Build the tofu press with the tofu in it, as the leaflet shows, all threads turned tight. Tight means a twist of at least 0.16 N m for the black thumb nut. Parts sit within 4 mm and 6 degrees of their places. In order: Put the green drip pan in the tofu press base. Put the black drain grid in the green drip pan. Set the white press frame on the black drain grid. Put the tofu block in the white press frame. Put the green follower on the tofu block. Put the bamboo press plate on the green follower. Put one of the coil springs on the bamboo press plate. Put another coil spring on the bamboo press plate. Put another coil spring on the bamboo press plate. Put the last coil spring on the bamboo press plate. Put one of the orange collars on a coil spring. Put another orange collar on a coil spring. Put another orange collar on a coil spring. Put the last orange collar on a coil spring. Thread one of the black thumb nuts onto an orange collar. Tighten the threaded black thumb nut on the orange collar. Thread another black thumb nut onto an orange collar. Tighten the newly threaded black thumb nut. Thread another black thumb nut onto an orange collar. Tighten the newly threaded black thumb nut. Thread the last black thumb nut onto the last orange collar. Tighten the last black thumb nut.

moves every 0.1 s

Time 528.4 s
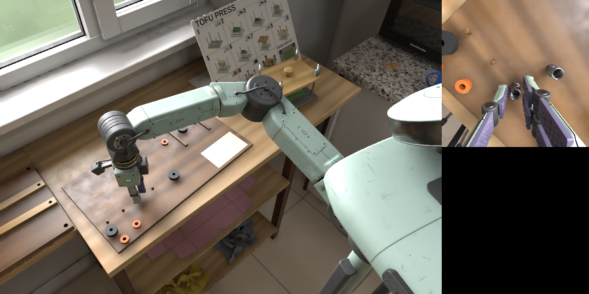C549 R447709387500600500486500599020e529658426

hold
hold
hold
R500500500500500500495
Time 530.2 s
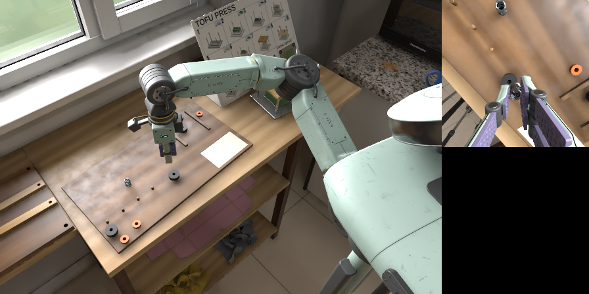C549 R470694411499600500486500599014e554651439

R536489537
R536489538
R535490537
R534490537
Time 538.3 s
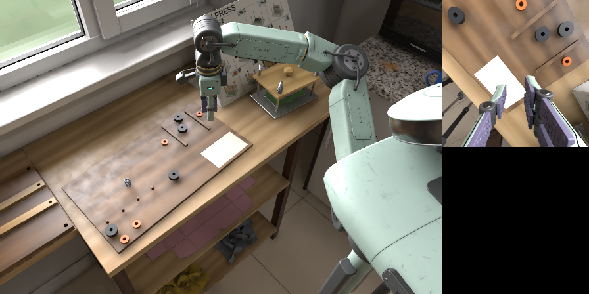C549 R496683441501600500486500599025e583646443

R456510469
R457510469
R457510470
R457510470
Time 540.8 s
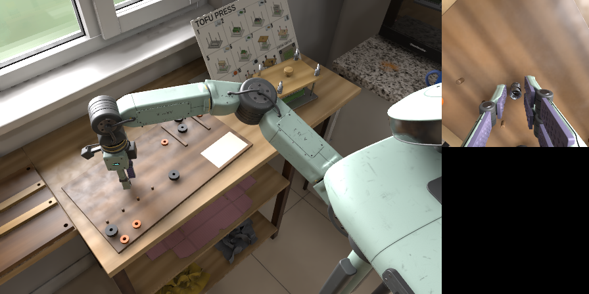C549 R438709399500600500486500599025e525658422

hold
R500500500
R499500500500500500485
R500500500
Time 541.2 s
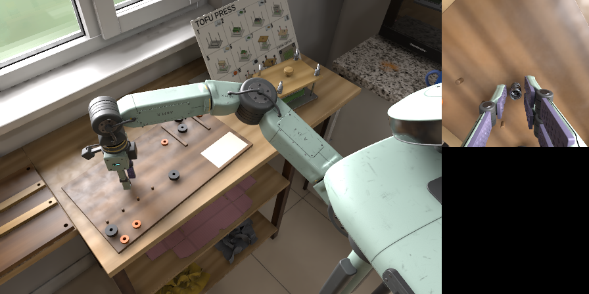C549 R439709399500600500486500599025e525658423

hold
hold
hold
hold
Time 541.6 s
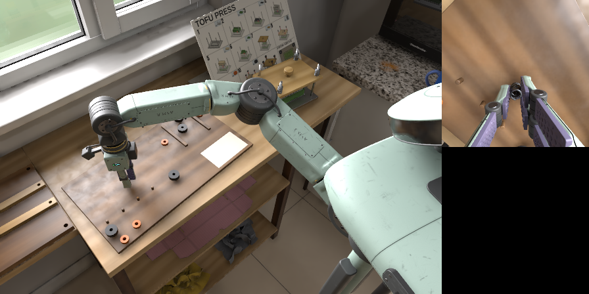C549 R439709399500600500486500599014e525658423

R500500500500500500495
hold
hold
hold
hold
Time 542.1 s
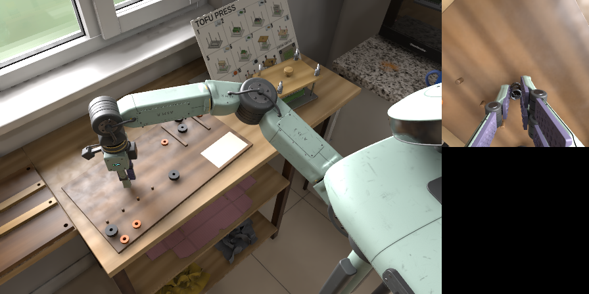C549 R439709399500600500486500599014e525658423

R500491500
R502482502
R510476510
R520475520
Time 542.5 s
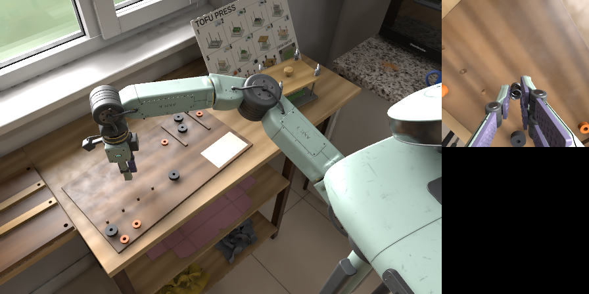C549 R442701402500600500486500599014e527655423

R529478529
R536482534
R538485536
R538486537
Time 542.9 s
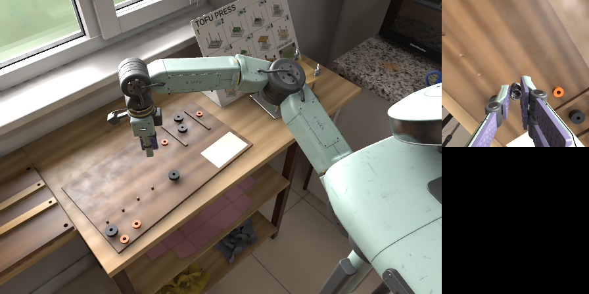C549 R457693417499600500486500599014e542650432

R539486537
R539486537
R538486537
R537486536
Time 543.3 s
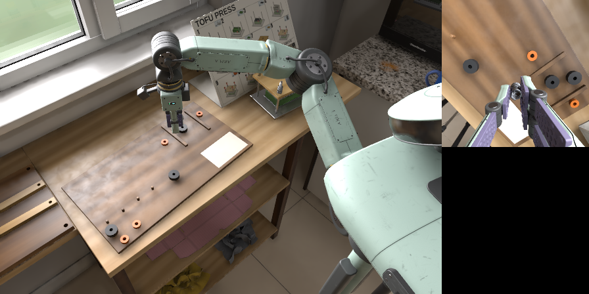C549 R472688431499600500486500599014e560647439

R537486536
R538486536
R537486536
R538486537500500499500
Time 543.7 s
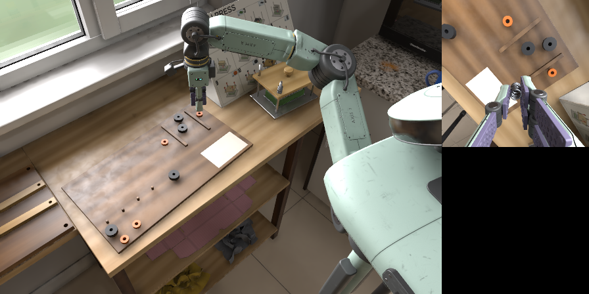C549 R488681447499600500486500599014e575646442

R538486536
R537486536
R537486536
R537487536
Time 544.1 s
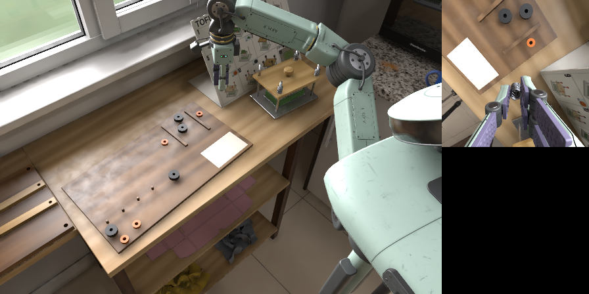C549 R504675463500600500486500599014e587645443

R538486537
R538486536
R538486536
R538486536
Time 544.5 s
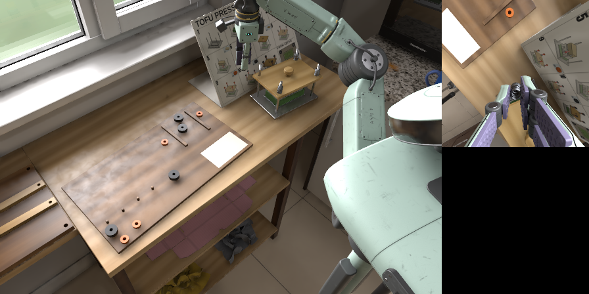C549 R521669480500600499486501599014e594645442

R535487534
R532490531
R523499522
R513507513
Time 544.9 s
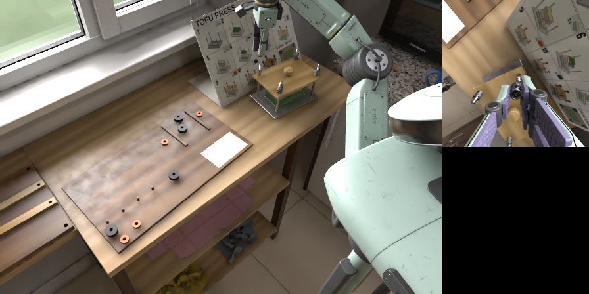C549 R535666494500600499486501599014e597645442

R505507506
hold
hold
hold
R500505500
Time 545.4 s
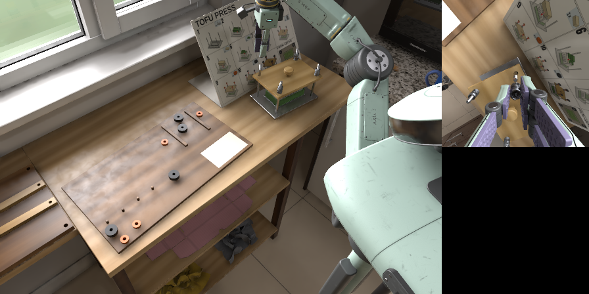C549 R536667494500600500486500599014e598645442

R500510500
R500516500
R499520499
R500522499
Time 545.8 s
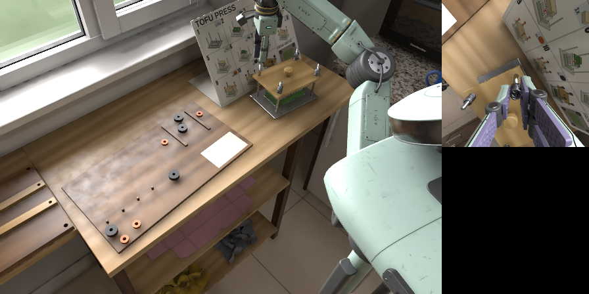C549 R536672494500600500486500599014e601648443

R500523500
R500521500
R500519500
R500513500
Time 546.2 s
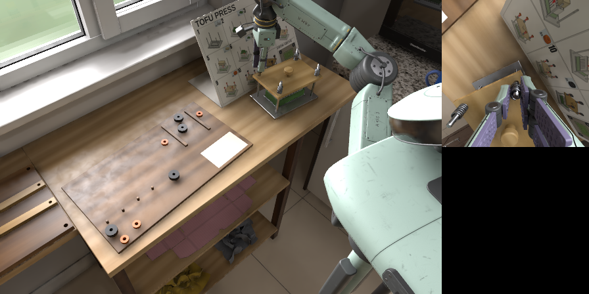C549 R536682494500600500486500599014e604653445

R500509500
R500505500
hold
hold
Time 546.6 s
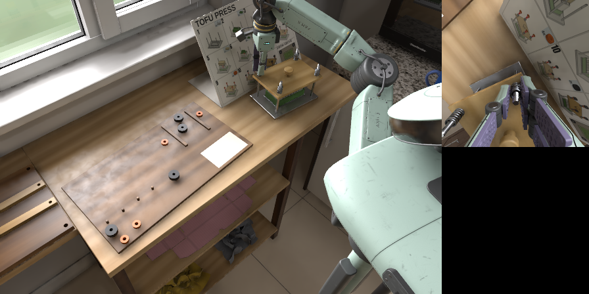C549 R536685494500600500486500599014e605654445

hold
R500500500500500500511
hold
hold
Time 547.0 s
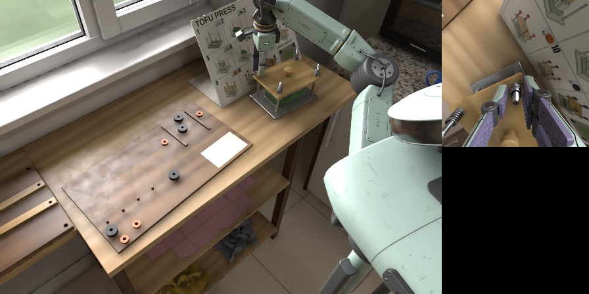C549 R536685494500600500487500599024e605654445

hold
R500495500
R500487500
R498477498
